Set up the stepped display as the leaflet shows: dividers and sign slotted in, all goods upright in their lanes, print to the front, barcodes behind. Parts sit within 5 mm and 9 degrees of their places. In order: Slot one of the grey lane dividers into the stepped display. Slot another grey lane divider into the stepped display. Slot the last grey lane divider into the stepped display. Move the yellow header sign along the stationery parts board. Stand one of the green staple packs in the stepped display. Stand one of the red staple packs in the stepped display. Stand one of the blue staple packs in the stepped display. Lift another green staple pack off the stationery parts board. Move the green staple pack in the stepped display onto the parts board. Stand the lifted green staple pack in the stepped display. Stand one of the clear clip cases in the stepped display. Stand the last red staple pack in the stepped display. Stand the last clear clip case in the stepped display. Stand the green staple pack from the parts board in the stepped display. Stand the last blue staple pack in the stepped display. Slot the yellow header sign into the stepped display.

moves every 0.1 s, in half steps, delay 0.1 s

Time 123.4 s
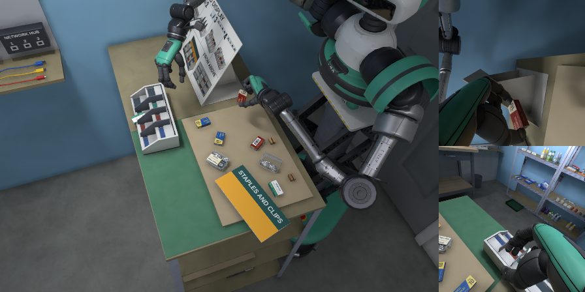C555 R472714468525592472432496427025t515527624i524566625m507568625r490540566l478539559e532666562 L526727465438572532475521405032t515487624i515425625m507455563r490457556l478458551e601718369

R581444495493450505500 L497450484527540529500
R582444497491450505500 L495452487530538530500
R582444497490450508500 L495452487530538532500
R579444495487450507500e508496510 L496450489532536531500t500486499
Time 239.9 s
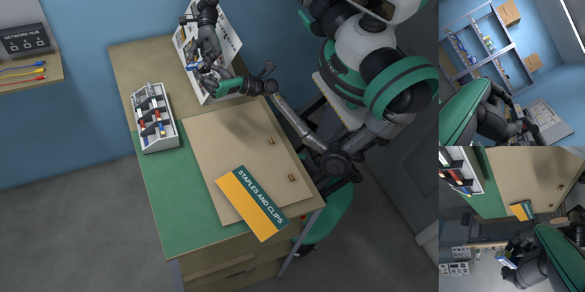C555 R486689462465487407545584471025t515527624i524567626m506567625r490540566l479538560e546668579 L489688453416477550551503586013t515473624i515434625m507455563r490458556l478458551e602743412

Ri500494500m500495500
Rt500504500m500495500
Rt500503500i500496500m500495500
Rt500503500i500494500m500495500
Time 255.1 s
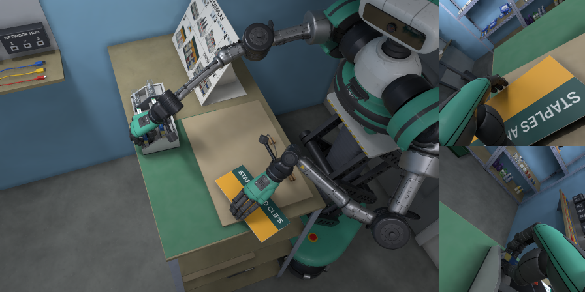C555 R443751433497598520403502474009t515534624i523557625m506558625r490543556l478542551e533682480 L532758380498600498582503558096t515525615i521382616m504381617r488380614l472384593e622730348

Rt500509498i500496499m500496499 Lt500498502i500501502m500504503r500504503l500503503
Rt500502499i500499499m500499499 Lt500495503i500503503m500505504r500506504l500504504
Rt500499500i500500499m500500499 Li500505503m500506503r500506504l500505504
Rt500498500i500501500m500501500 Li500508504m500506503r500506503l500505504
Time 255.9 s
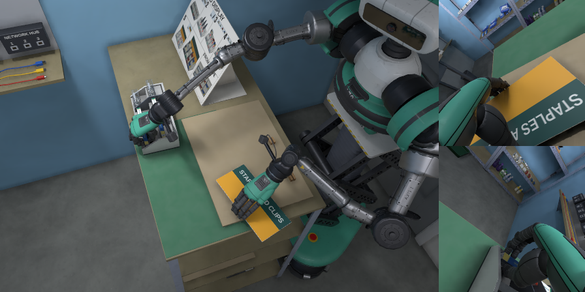C555 R443751433497598520403502474015t514530624i524560625m507561625r490543556l478542551e533682480 L532758380498600498582503558096t515520619i521389622m504391624r488391621l472393600e622730348

Ri500502500r500497504l500499503 Li500499499m500504501r499500500
Rr500498507l501498506 Lm500504501r500499500l500503502
Rl501500503 Li500498499m500504500l500504502
Rr500500504l500500503 Lm500505500
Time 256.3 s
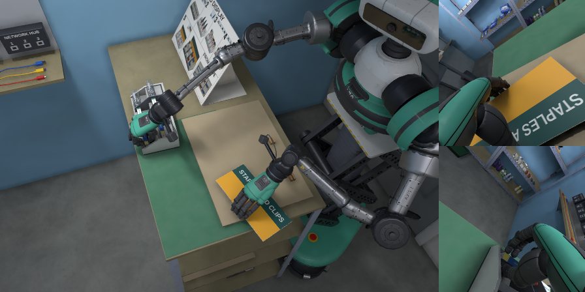C555 R443751433497598520403502474018t515531624i524563625m507564625r490540562l478540556e533682480 L531758380498600498582503558096t515522618i521388620m504394625r487391621l472399604e622730348

Rl500500502 Lm500506501
Rr500500502 Lt500496502i500501501m500501501r500501500l500497498
Lt500491503i500504502m500502501r500502501l500496498
Rl501500501
Li500503501m500505500
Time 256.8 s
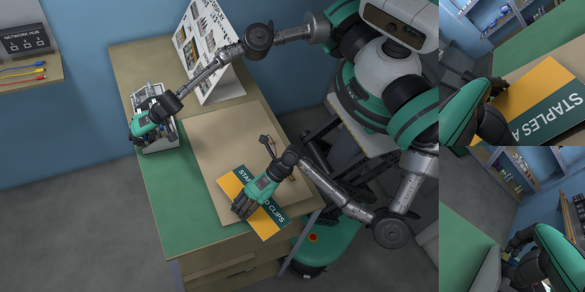C555 R443751433497598520403502474018t515531624i524563625m507564625r490540566l478540558e533682480 L532758380498600498582503558096t515519619i521388620m504395625r488392621l472399604e622730348

Rl500499501 Lm500504501r500503501l500501500
Lt498496501
hold
hold
R502480499 L500484500
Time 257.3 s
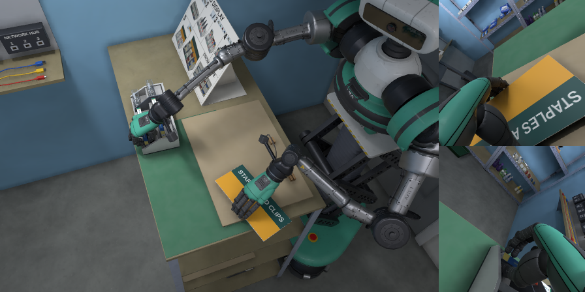C555 R443751433497598520403502474018t515531624i524563625m507564625r490540566l478539560e533682480 L532758380498600498582503558096t516517620i521389621m504395625r488392621l472399603e622730348

R504456499499498498500l501500500 L500464500
R513428500501490497500 L498438501503498501500t498497501i500502501m500507501
R526414501502482495500 L499424504506496504500
R542410500506468494500e495432563 L495424510514490510500e479492501
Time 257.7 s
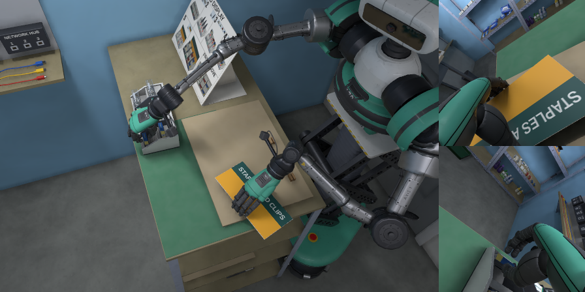C555 R444743433497598521404503472018t515531624i524563625m507564625r490540566l479539560e532676484 L531751380498600499581502558096t516518620i521389621m504395625r488392621l472399603e620729348

R559418498507454491500e501436570 L490436514524484515500e487500507
R570432499507446491500e504450573 L487452517535480520500e496512514
R571444498506444492500 L484462521540476522500e505520521
R571454498506444494500 L485466522542474521500
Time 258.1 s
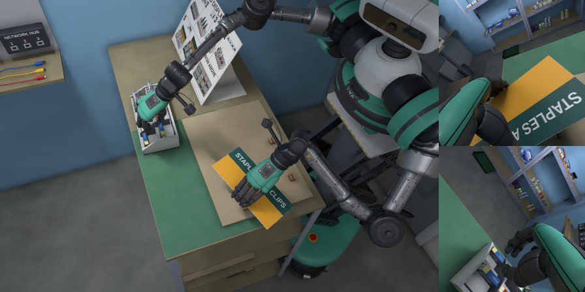C555 R455726433495597524417509445018t515531624i524563625m507564625r490540566l479539560e532663499 L529737383486598515575501567096t515518619i521389621m504396625r488392622l472399603e617729349

R571456498505444496500 L485464522543476521500
R572460500504444499500 L485468522543476521500
R572458500503444501500 L485468522545476518500
R572458500501444502500 L485468524546478516500
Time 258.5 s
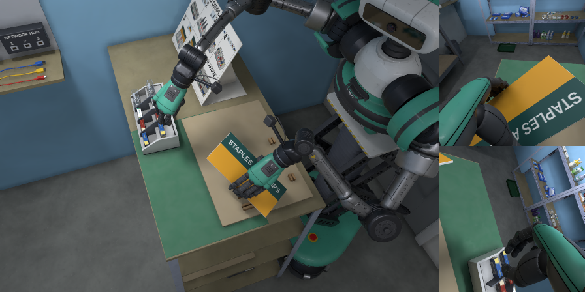C555 R469717432487596524446513417018t515531624i524563625m507564625r490540566l479539560e534659512 L525730388466586540562488578096t515518619i521389621m504396625r488392622l472399603e619735356

R573460502499444503500e515496550 L483468525545478514500
R571460503496444506500e517496549 L483468523546478511500
R571460503494446508500 L483468523548478511500
R573458502495446510500 L483468525548480511500e498516547
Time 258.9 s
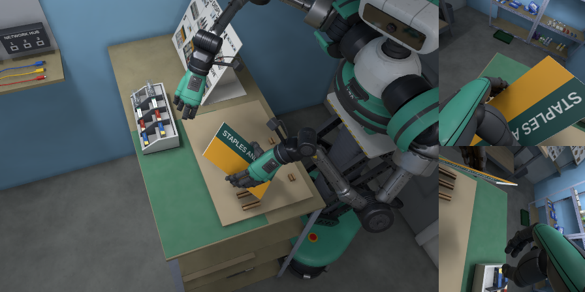C555 R484708432475596516483511402018t515531624i524563625m507564625r490540566l479539560e538658523 L521723394450565558551467580096t515518619i521389621m504396625r487392622l472399603e619740365

R573460502493446511500 L483470525549480508500e499508532
R571460503490446514500 L483470525551480505500e495500510
R571462503488448515500 L483470525550482504500e493498498
R571460503489448517500 L484472527549484502500e494496494
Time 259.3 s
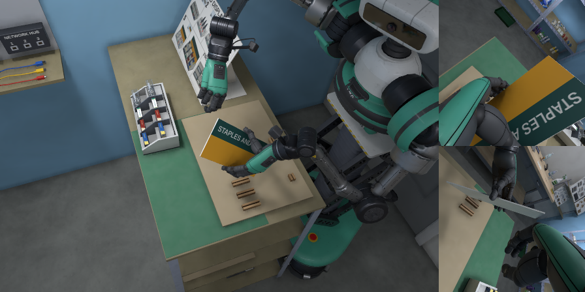C555 R499699432463593498521506402018t515531624i524563625m507564625r490540566l479539560e542660533 L516716400437538568542442570096t515518619i521389621m504396625r487392622l472399603e618742372

R569460503487448517500 L484472527551484499500e493494492
R570460505483450519500 L483472525548486498500e490494491
R569462503481452519500 L485474524546488499500e490494491
R562470495483458519500 L490480519535492498500e492498501
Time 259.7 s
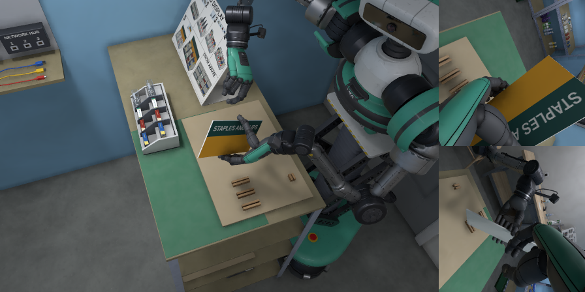C555 R513690432456586474555503416018t515531624i524563625m507564625r490540566l479539560e546662541 L512709405429512569534420550096t515518619i521389621m504396625r487392622l472399603e616741371

R550482486486466515500 L494486513523494498500i500503501m501505500r500503501e494502513
R536504470490480508500
R522520460495490504500 L498498501504500501500
R511524464 L499500498502500499500
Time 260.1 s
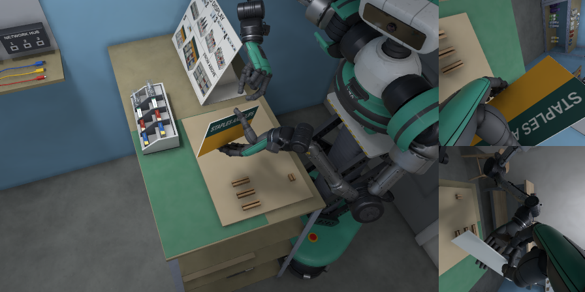C555 R524686428455577455573502432018t515531624i524563625m507564625r490540566l479539560e548665543 L510705408425500566532412536096t515518619i521390621m504396625r487393622l472399603e614741372

R506518475
R504508488
R501502497
hold
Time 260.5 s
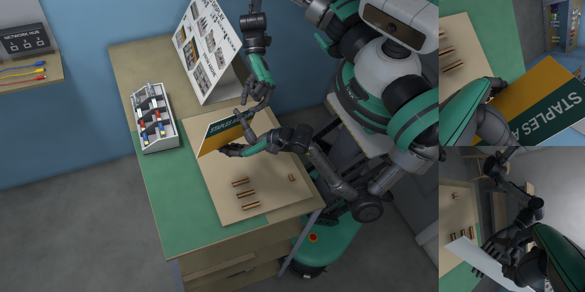C555 R526690422455576453574502433018t515531624i524563625m507564625r490540566l479539560e545665540 L510705408425500566531412535096t515518619i521390621m504396625r487393622l472399603e614741372

hold
R489508500501500496500
R481520500502500493500
R479526495
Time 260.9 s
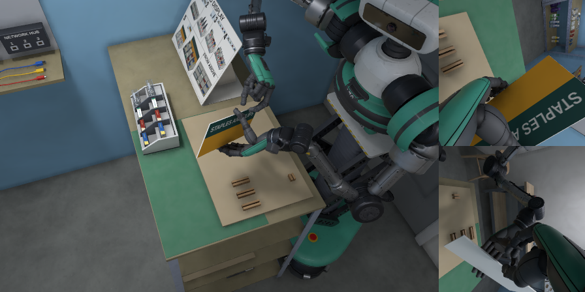C555 R525691423456577453574501433018t515531624i524563625m507564625r490540566l479539560e545665540 L510705408425500566531412535096t515518619i521390621m504396625r487393622l472399603e614741372

R483526489
R487522488
R490518491
hold
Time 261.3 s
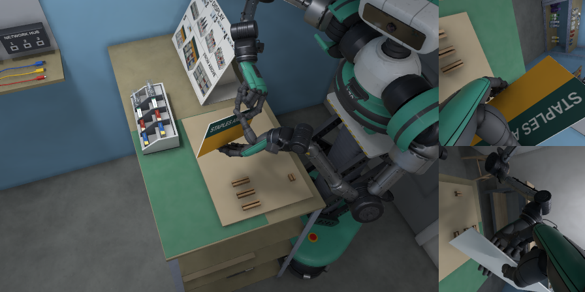C555 R521697421458578454574500433018t515531624i524563625m507564625r490540566l479539560e543667537 L510705408425500566531412535096t515518619i521390621m504396625r487393622l472399603e614741372

R499502498
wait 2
Rt500502500i500499500m500497500
Rt500504500i500497500m500495500
Rm500495500
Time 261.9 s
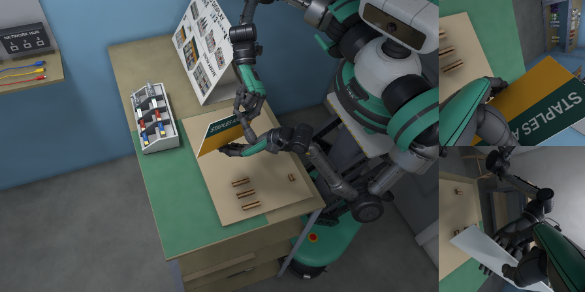C555 R521698420458578454574500433017t515531624i524563625m507563625r490540566l479539560e543668537 L510705408425500566531412535096t515518619i521390621m504396625r487393622l472399603e614741372

Rt500504501i500497501m500495500
Rt500503500i500497500m500495500
R500500500t500504500i500495500m500495500
Rt500505500i500494500m500494500
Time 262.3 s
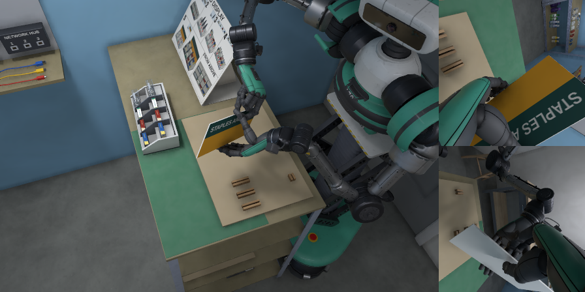C555 R521698420458578454574500433007t515536625i524559626m507556626r490540566l479539560e543668537 L510705408425500566531412535096t515518619i521390621m504396625r487393622l472399603e614741372

Rm500499500
Rt499500500i500495500
Rt500507497i499497498m499495497r500500499l500500499
Rt501515494i498494497m499490496r500500497l500500498
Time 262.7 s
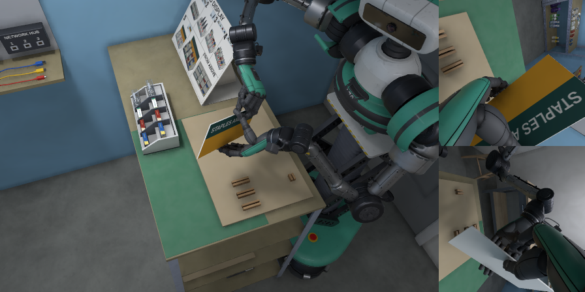C555 R521698420458578454574500433001t515538625i524554626m507555626r490540566l479539560e543668537 L510705408425500566531412535096t515518619i521390621m504396625r487393622l472399603e614741372

Rt503521491i498493496m499489494l501500497
Rt503519492r500500497
Ri498492497m498489495r500500497l501501497 Lt499497501i500501501m500504501r501502500l501501501
R500500500502500499500t502518493m498489495r500500497 Lt500499500i500501500m500501500r500501500l500500501
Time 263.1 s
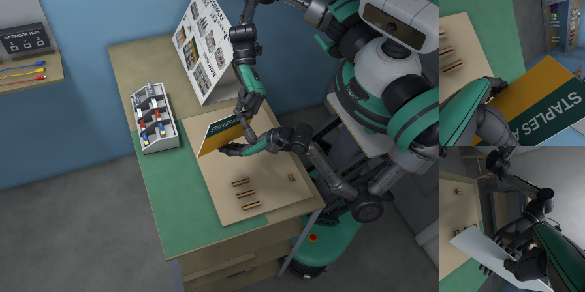C555 R521698420458578454574500433000t515540624i524553625m508553625r490540563l479539557e543668537 L510705408425500566531412535096t515518619i521390621m504396625r487393622l472399603e614741372

Rr500500497l500500498 Lt500501500i500500499m500499500r500499500l500499500
R500498500500500500500r500501497l500500498 Lt500501499i500499499m500499500r500498500l499497498
Lt500502499i500497499m500498500r500498499l499496497
Lt500502498i500497498m500498499r500498498l500496497
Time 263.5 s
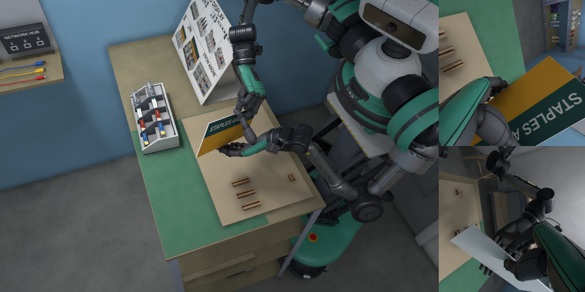C555 R521698420458578454574501433000t515540624i523553625m507552625r490540559l479539554e542668536 L510705408425500566531412535096t515520619i521389621m504394625r488391621l472398604e614741372

Rr500501498l500501498 Lt502505497i500494496m500493496r500493495l499490493
Lt501510494i500489492m500485490r500487491l499485489
Lt498507496i500492495m500486491l499487490
Rr499501499l500501499 Lt498503498r500493495l500493494
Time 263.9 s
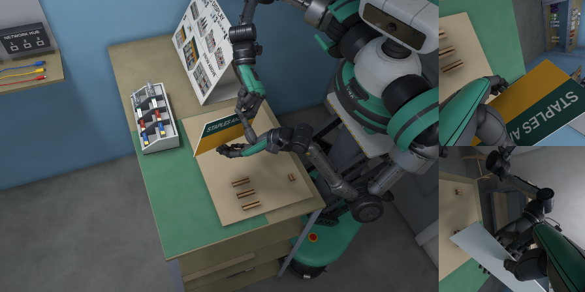C555 R521698420458578454574500433000t515540624i523553625m507552625r490541557l479541552e542668537 L510705408425500566531412535096t517526615i521382616m504386620r488384616l472390599e614741372

Ll500496496
hold
hold
R493500509 L518498485l500499499
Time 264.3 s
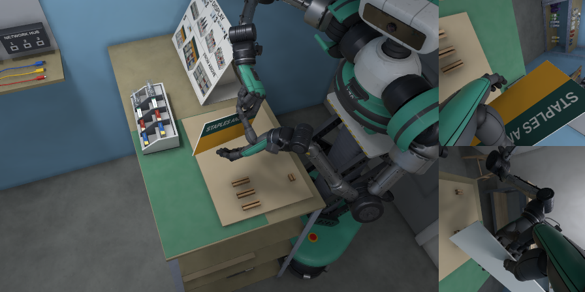C555 R521698420458578454574501433000t515540624i523553625m507552626r490542556l478541551e542668537 L510705408425500566531412535096t515529614i521378613m504377614r487377611l471382591e614741372

R483500517 L534496471
R476498521e507502513 L539488467
R473498525e508498510 L532480472e517498481
R469500526503508497500 L521478480
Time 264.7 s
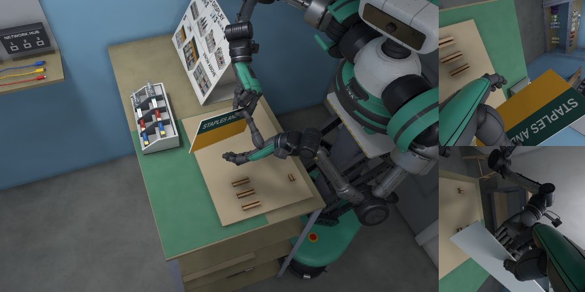C555 R518698423458578454574500433000t515540624i523553625m507552626r490542556l478541551e543668538 L516704403425500566531412535096t515529614i521378613m504377614r487377611l471381590e618742369

R466496525508516493500 L509478490
R464504523514530486500 L504490499
R461500522517540483500
R459500521517548483500
